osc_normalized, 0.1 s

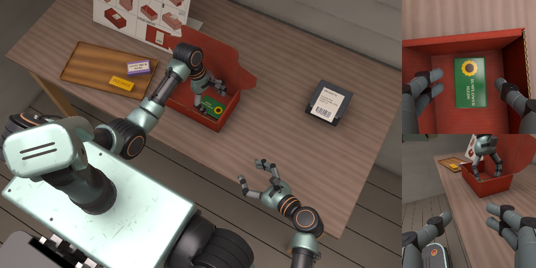R 376 -164 920, 32 87 -37, 94 -35 0, 49, tips 0 -34 145, 12 33 147, -12 33 147. L 563 84 844, 1 -33 -94, -99 13 -6, 74, tips 0 46 146, 12 -45 147, -12 -45 147. Base. Camera 15 -281 2030, 32 26 -91, 52 -85 -6

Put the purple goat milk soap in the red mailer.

[0.000, 0.000, 0.000, 0.000, 0.000, 0.000, 0.21, 0.000, 0.000, 0.000, 0.000, 0.000, 0.000, 0.000, 0.000, 0.000, -0.032, 0.018, 0.110, -0.068, 0.004, 0.000, -0.25, 0.000, 0.000, 0.000, 0.000, 0.000, 0.000, 0.000, 0.000, 0.000, 0.000, 0.000, 0.000]
